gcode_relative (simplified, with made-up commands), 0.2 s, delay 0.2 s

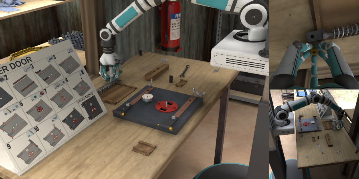R 725 163 18, 0 -1 -100, 91 41 0, 28, tips 0 -22 146, 20 -6 146, 13 18 146, -13 18 146, -21 -7 146. Base. Camera -212 1397 704, 48 -76 -44, -85 -52 -3

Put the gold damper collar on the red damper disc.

G91 G1 X0.0 Y0.0 Z0.0 A0.0 B0.0 C0.0 S15.8
M100 (thumb) 0.0 2.9 1.1
M100 (index) -2.9 1.5 0.3
M100 (middle) -1.9 -2.7 0.2
M100 (ring) 2.2 -2.6 0.1
M100 (little) 3.2 1.5 0.2
